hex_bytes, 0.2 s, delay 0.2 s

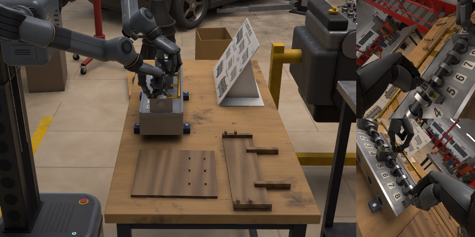R -90 683 1556, 6 100 3, 88 -7 47, 5, tips 15 36 123, 24 57 124, 6 57 124, -13 42 57. L -31 678 1764, 7 100 -3, -92 7 38, 4, tips 18 -36 123, 24 -56 125, 6 -58 124, -13 -41 57. Base. Camera 865, 0 45 89, 100 0 0

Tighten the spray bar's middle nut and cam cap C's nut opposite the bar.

8028097F47F07C1AFFFFF80B82B7F17F37E97F58007F27F68008008007FE8058007E8838B02FFF7FE81180F80D7F28018007E680F800800800800800800
